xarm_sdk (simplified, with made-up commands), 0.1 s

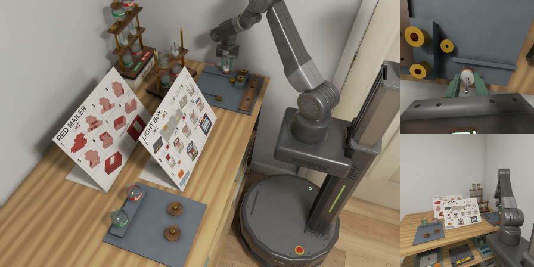R 516 -331 46, 0 1 -100, 98 22 0, 31. Base. Camera 162 1042 1165, 22 -61 -76, -94 -34 0
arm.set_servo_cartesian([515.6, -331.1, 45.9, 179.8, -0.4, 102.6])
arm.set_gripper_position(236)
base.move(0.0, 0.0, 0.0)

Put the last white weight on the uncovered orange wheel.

arm.set_servo_cartesian([515.2, -331.3, 36.6, 179.7, -0.3, 102.6])
arm.set_gripper_position(4)
